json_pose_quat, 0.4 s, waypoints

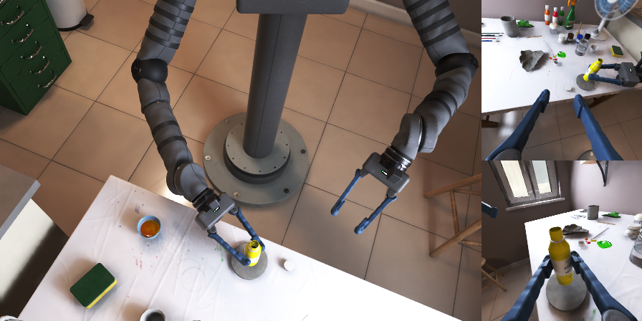R 725 -142 835, 72 65 -25, 67 -74 1, 36. L 680 83 940, 52 -52 -67, -70 -72 2, 52. Camera 1005 -249 1837, -48 8 -88, 6 100 6
{"right": {"position": [0.725, -0.142, 0.835], "rotation": [0.214, -0.737, -0.289, -0.572], "gripper": 0.036}, "left": {"position": [0.680, 0.083, 0.940], "rotation": [0.160, 0.848, -0.340, 0.373], "gripper": 0.052}}

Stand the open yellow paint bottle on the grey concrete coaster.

{"right": {"position": [0.725, -0.142, 0.817], "rotation": [0.213, -0.738, -0.288, -0.572], "gripper": 0.026}}
